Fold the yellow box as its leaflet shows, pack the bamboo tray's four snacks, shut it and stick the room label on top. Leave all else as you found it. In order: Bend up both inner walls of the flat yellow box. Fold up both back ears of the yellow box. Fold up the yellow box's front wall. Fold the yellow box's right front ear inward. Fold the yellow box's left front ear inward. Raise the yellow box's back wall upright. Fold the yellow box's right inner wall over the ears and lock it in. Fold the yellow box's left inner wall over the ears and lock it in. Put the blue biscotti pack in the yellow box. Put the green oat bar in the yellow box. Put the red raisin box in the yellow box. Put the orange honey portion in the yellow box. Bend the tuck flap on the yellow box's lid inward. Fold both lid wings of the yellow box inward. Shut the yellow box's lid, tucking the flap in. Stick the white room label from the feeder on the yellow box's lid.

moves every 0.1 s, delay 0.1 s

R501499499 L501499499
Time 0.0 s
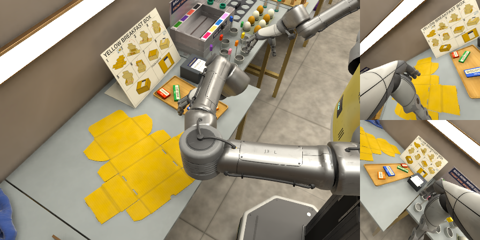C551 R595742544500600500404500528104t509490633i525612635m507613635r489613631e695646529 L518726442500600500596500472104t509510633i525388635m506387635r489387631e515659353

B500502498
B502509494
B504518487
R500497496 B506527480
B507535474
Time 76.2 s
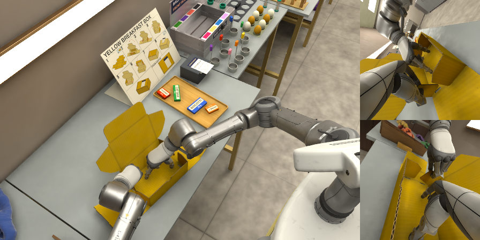C551 R480787413500600501408500461065t510496634i514607635m507547580r489544571e586736450 L453777396465586537440509421000t519456621i520443623m507451567r489453560e449723273

L503516497t502481491
Ri499492501 Lt502481491
Rt501506501 Lt502481491
Ri501490502 L499506500t502481491
Ri502490502 Lt502481491
R503509501i502489502 Lt502481491
R503504501t501505502i503489503 Lt502481491
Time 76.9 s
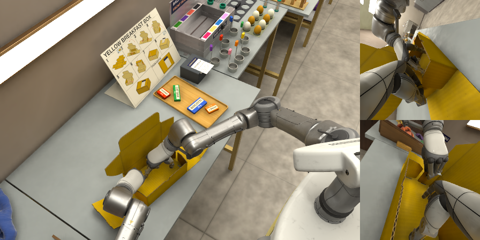C551 R480787413500600501408501462066t510496633i513609634m507547580r489544571e586736450 L454779395465586537439509421000t519456621i520443623m507451567r489453560e450725272

R503498501i503488503 Lt502481491
R503491501 Lt502481492
R503478499500503501500t500499500 Lt502481492
R504461497499508503500t499496499i500503499 Lt502481492
R508453498499512505500t499495499i500508499 Lt502481492
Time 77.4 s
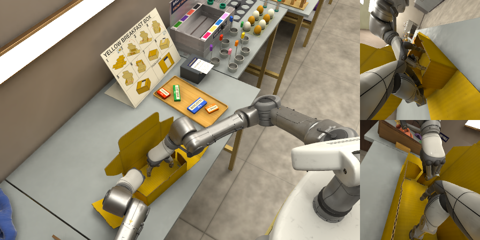C551 R481781413500600501406500465056t510500635i516597637m507547580r489544571e588734452 L453779395465586537439509421000t519456621i520443623m507451567r489453560e450725272

R513454502499513506500i500509498 Lt502481491
R521461508499513507500 Lt502481491
R531470515498513506500e536498510 Lt502481491
R539480521498513506500i500501500 Lt502481492
R543488525499513506500 Lt502481492
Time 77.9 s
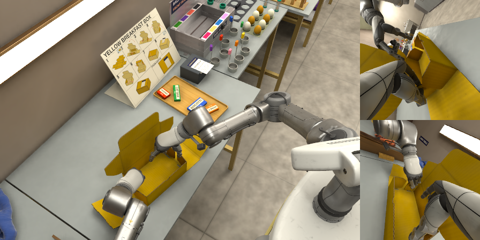C551 R491761417488599499401488488065t510495634i516607635m507547580r489544571e604734456 L453779395465586537439509421000t519456621i520443623m507451567r489453560e450725272

R535494520499510505500 Lt502481492
R518498510500505502500 Lt502481491
Lt502481491
Lt502481491
Lt502481492
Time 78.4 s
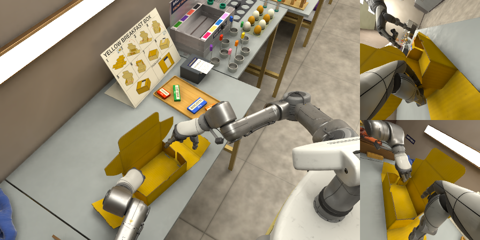C551 R502758424483598500402483500065t510495634i516607635m507547580r489544571e615735456 L453779395465586537439509421000t519456621i520443623m507451567r489453560e450725272

Lt502481492
Lt502481491
Ri501501500m500500505 Lt502481491
Rt500498500i504503500m499502522 Lt502481491
Rt499496500i507504500m499523545 Lt502481492
Rt499495499i507504499m500557548 Lt502481492
Ri505502499m501561531 Lt503481492
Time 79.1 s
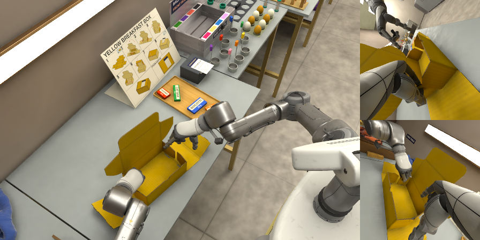C551 R502758424483599500401483500075t509492634i522611635m505556615r489544571e615735456 L453779395465586537439509421000t519456621i520443623m507451567r489453560e450725272

Lt503481491
Rm501518500 Lt503481491
Lt503481491
R502500501499501500500t501504501i501503499m500497500 Lt503481492
R510499508497504500500t501507501i501500499m500492500 Lt503481492
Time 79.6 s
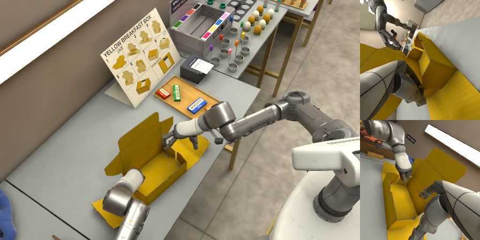C551 R502758424483599500401483500103t509490633i525608636m507612635r489544571e615735456 L453779395465586537439509421000t519456621i520443623m507451567r489453560e450725272

R519498515496508500500t502510500i501496499m500489500 Lt503481492
R524498519495510500500t502510500i500494499m500489500 Lt503481491
R525498519494510500500t502510500m500489500 Lt503481491
R524499520494510500500t502510500i500495499m500489500 Lt503481491
R524499520494510499500t502511500i500493499m500489500 Lt503481492
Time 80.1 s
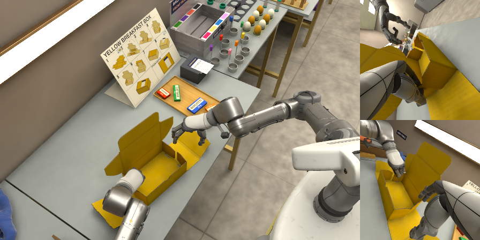C551 R512758432482598494403483516077t511505634i525601636m507596635r489544571e630733456 L453779395465586537439509421000t519457621i520443623m507451567r489453560e450725272

R523501519494510499500t501504500i500490500m500495500 Lt503481492
R521504519494511499500t501504500i500489500m500496500 Lt503481492
R519507517494511500500t500503500i500494500 Lt503481491
R518508516495510500500t499500500i501500500m500499500 Lt503481491
R516509516495509500500t500506500i500498500m500496500r500500499
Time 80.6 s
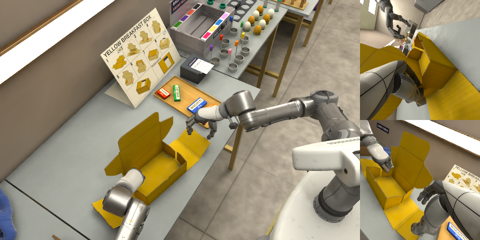C551 R523760442481597487407487535057t513514634i525588635m507587635r489544571e643732453 L453779395465586537439509421000t519457621i520443623m507451567r489453560e450725272

R515510515495510499500t500501500i500498500m500500501r500499500
R514512515495510499500t500504500m500499500r500499500
R514514514494510499500t500499500m500502500r500500501
R513515514494510500500
R513515514494511500500
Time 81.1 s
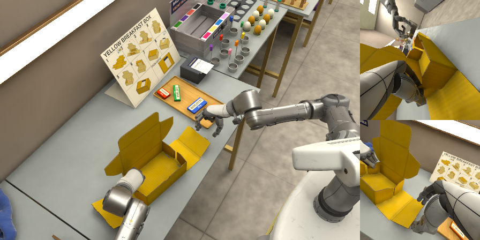C551 R531767450479595479416493554055t513516634i525586635m507586635r489543572e651734449 L453779395465586537439509421000t519457621i520443623m507451567r489453560e450725272

R513514514495511500500
R512513514495510499500e510502494
R508509509e505499498
R503503503499502500500
hold
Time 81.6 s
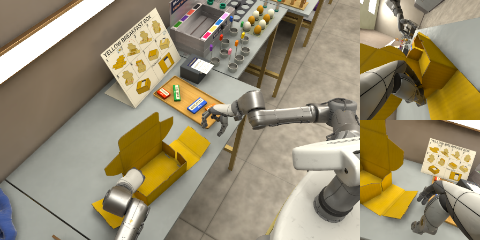C551 R536772456476594476423497564055t513515634i525586635m507587635r489543572e656735447 L453779395465586537439509421000t519457621i520443623m507451567r489453560e450725272

hold
hold
hold
R499499498
hold
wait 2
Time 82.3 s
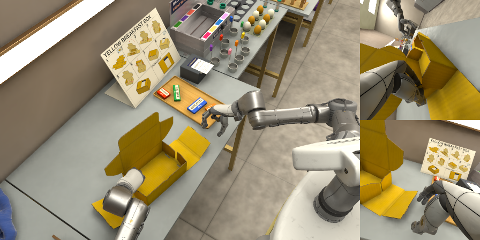C551 R535772455476594476424497565055t513515634i525586635m507587635r489543572e656735446 L453779395465586537439509421000t519457621i520443623m507451567r489453560e450725272

R497517497
R494533495
R491530492499500501500
R488514489497499504500
R488497488495496508500
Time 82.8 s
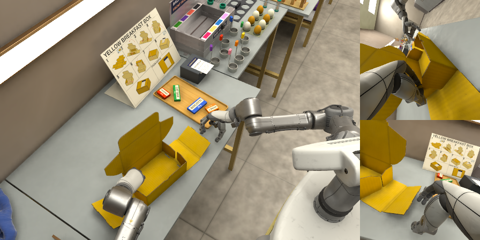C551 R532782453475593474423497564055t513515634i525586635m507587635r489543572e653743442 L453779395465586537439509421000t519457621i520443623m507451567r489453560e450725272

R489485489494493511500
R488483488495490513500
R486488487497488513500
R486493489500486513500i501501500
R487495490502485512500
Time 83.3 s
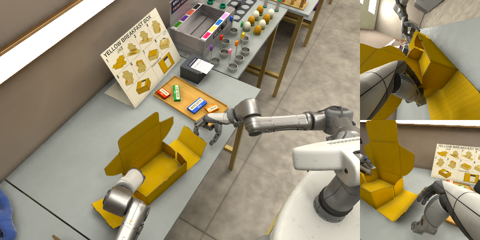C551 R525776447462585462416486552055t513515634i525586635m507587635r489543572e654741444 L453779396465586537439509421000t519457621i520443623m507451567r489453560e450725272

R489495492504485510500
R491495494506485509500
R491494495507484509500
R491494496507484508500
R491493497507485508500
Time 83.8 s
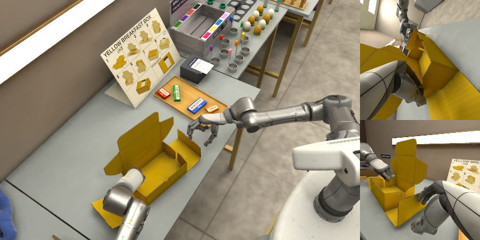C551 R520774443459581459409466525055t513515634i526586635m507587635r489543572e649727454 L453779396465586537439509421000t519457621i520443623m507451567r489453560e450725272

R491494498507486507500i500502501e478458525
R491494497508486507500e481483513
R490493494508485507500e485512500
R489492492507484508500e486528493
R488493493507484508500i501502500
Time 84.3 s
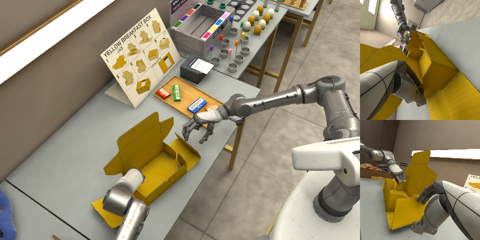C551 R515771442458581459412453496055t513515634i525586636m507587635r489543572e641722458 L453779396465586537439509421000t519457621i520443623m507451567r489453560e450725272

R487494493508484508500i500500499 L500506498
R486495494508484508500
R486495493507485509500
R485496492506486509500
R482497489506486510500t500502500
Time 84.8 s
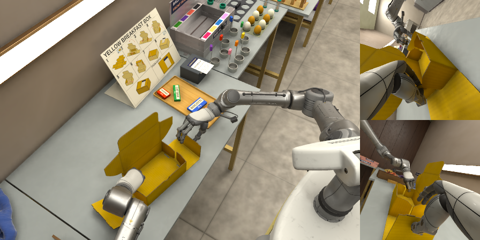C551 R508768438457580458428441464057t513514634i526587635m507587635r489543572e631734455 L453779395465586537439509421000t519457621i520443623m507451567r489453560e450725272

R478499485505486510500
R475501481502489509500
R476502479500494507500t500503500e471516492
R484501485499497505500e483509495
R494500493t501503500
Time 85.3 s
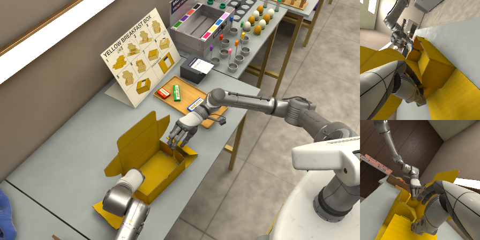C551 R497768430453575453443434451056t513514634i526587635m507587635r489543572e617742452 L453779395465586536440509421000t519457621i520443623m507451567r489453560e450725272

hold
hold
Rt500499500
R500499500t500501500i500499500m500499500
R501491501t501504500i500495500m500495500
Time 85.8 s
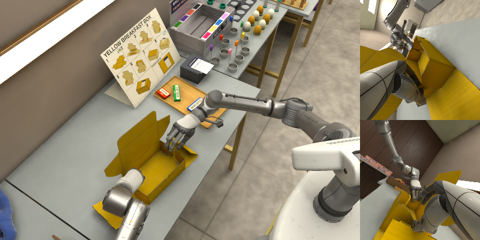C551 R496768430453574453444433451053t513518634i526587635m507587635r489543572e617742452 L453779395465586536440509421000t519457621i520443623m507451567r489453560e450725272

R503481504t501507500i500492500m500492500
R508475512502501497500t502510500i500489500m500489500
R514477520505502493500t501508500i500489500m500489500
R519488526507502490500t500505499i500498500m500497499r500500499
R522502529507501490500t500498500i500501500m500499500e511475512
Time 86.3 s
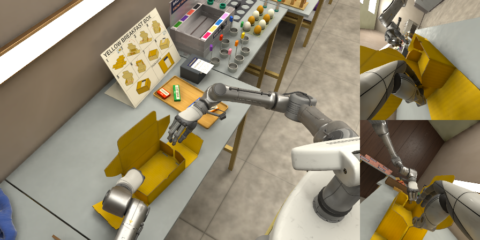C551 R501759436457579457439439449030t515528634i526574635m507574635r489543572e622732458 L453779395465586536440509421000t519457621i520443623m507451567r489453560e450725272

R522509530506501490500t500500501i500499500m500498500e509480509
R522511529506501490500t500502500m500498500e508483507
R520512525507502490500t501516496i499491498m500492497r500500498e507485506
R518512521507502491500t500502500i500499500m500499500r500500501e506486505
R512508512505501494500t500501500i500500501r500500501
